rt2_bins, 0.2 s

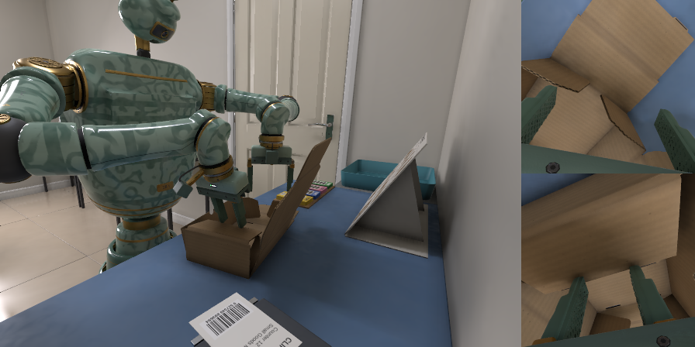R 482 -56 85, 1 32 -95, -100 -5 -2, 44. L 460 136 110, -1 0 -100, 81 59 -1, 101. Base. Camera 841 -467 328, -55 80 -24, 82 57 2

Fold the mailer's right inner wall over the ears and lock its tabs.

0 128 128 128 128 128 128 154 127 121 128 128 129 99 21 128 128 128
